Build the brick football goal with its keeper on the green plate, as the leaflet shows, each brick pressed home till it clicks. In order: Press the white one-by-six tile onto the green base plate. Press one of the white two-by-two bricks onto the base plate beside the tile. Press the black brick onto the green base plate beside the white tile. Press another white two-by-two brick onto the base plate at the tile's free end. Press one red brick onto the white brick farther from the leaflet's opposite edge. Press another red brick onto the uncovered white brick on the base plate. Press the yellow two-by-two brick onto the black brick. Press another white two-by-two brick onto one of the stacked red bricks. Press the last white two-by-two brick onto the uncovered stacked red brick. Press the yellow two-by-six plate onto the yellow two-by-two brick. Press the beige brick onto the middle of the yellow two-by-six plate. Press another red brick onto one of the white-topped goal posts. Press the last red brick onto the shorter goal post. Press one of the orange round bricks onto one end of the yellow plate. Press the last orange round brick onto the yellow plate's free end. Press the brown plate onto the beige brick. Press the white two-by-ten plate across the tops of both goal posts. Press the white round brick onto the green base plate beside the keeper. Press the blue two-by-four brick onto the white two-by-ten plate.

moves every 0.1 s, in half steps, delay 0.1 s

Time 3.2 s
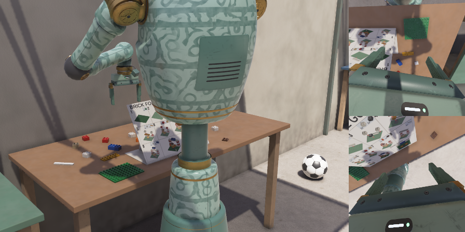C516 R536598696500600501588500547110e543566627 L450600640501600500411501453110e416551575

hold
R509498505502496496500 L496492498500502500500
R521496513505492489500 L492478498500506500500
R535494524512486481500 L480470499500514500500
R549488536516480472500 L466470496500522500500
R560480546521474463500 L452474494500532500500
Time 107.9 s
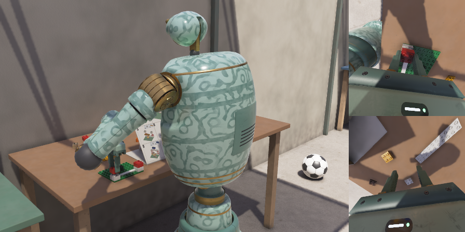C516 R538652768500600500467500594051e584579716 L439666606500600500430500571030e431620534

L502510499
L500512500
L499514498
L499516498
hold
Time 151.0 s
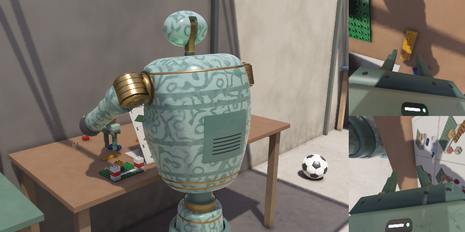C516 R502649662499600500430500571050e571586692 L424666669500600499426500567050e419612597

R582498565
R582498565
R581498567
R581498567
R581498567
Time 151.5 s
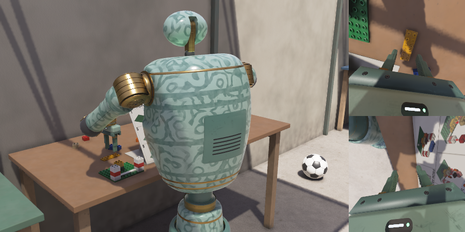C516 R525648681500600500430500571050e599582687 L424667669500600500426500567050e420613597

R582500565
R582500565
R581500567
R581502567
R581502567
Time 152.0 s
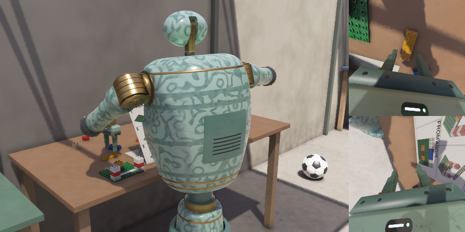C516 R547648700500600499430500571050e616578678 L424667669500600500426500567050e420613597

R581502567
R581504567
R580506564
R579506563
R568508557
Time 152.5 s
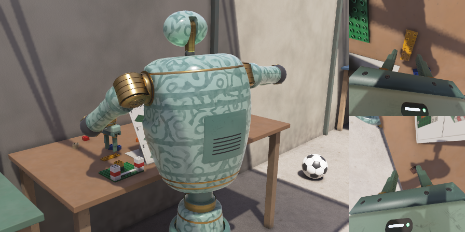C516 R570650718500600499430500571050e623576672 L424667669500600500426500567050e420613597

R555508544
R537508531503500499500
R522508518
R510506506
hold
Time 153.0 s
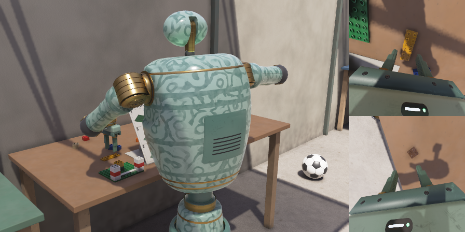C516 R581652727500600500430500571050e623576672 L424667669500600500426500567050e420613597

hold
hold
hold
L491518495500502500500
R500498500 L486534492500504500500
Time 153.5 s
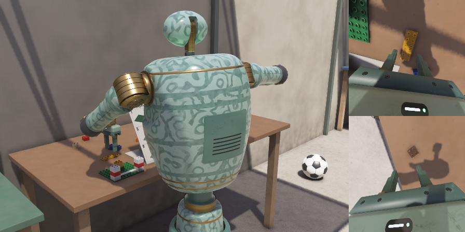C516 R582652727500600500430500571050e623576672 L423669669500600500427500568050e420613596

L490536494
L498532496
L501524498
L500516500
L500510500
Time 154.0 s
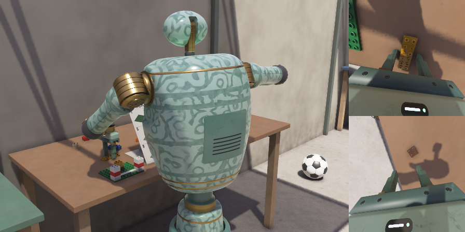C516 R582652728500600500430500571050e623576672 L422676668500600500427500569050e421615596

L501508498
L501504498
hold
hold
L501500498
L501496498
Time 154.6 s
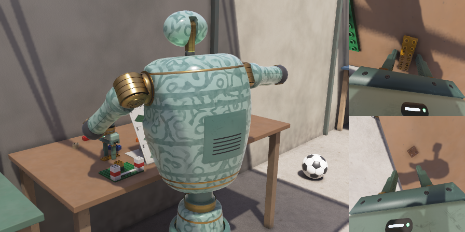C516 R582652728500600500430500571050e623576672 L422677668500600500427500569051e422615596

hold
hold
L498498499500500500471
hold
hold
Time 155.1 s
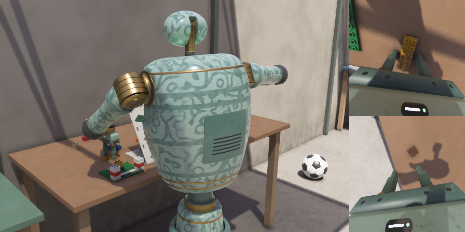C516 R582652728500600500430500571050e623576672 L422677668500600500427500569031e421615596

hold
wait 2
L502484497
L504470493
L510458480
L514452464
